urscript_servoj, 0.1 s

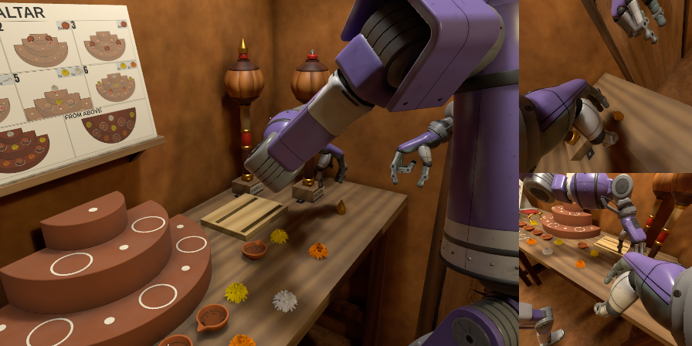R joints 37 64 -52 129 70 -44 11, 286 -94 166, -30 29 -91, 69 72 0, 28, tips 15 17 124, 15 77 126, 6 43 75, -10 40 66. L joints 52 27 -47 90 66 -69 -41, 456 34 123, -1 0 -100, -19 98 0, 52, tips 15 -13 125, 24 -80 125, 6 -80 125, -10 -40 67. Torso joints 494. Base. Camera -428 598 562, 87 -34 -37, -37 -93 -2
servoj([0.6415, 1.1143, -0.9101, 2.2550, 1.2194, -0.7647, 0.1927]) # right
rq_move(181) # right
set_thumb([0.015, 0.017, 0.124]) # right
set_index([0.015, 0.077, 0.126]) # right
set_middle([0.006, 0.043, 0.075]) # right
set_ring([-0.010, 0.040, 0.066]) # right
servoj([0.9151, 0.4656, -0.8124, 1.5719, 1.1575, -1.2003, -0.7131]) # left
rq_move(116) # left
set_thumb([0.015, -0.013, 0.125]) # left
set_index([0.024, -0.080, 0.125]) # left
set_middle([0.006, -0.080, 0.125]) # left
set_ring([-0.010, -0.040, 0.067]) # left
set_torso([0.494])
set_base([0.000, 0.000, 0.0000])

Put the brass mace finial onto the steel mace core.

servoj([0.6409, 1.1147, -0.9101, 2.2545, 1.2210, -0.7632, 0.1913]) # right
rq_move(182) # right
set_ring([-0.010, 0.040, 0.067]) # right
servoj([0.9277, 0.3393, -0.8627, 1.4153, 1.0995, -1.1295, -0.7606]) # left
rq_move(115) # left
set_middle([0.006, -0.081, 0.125]) # left
set_base([0.000, 0.000, -0.0002])
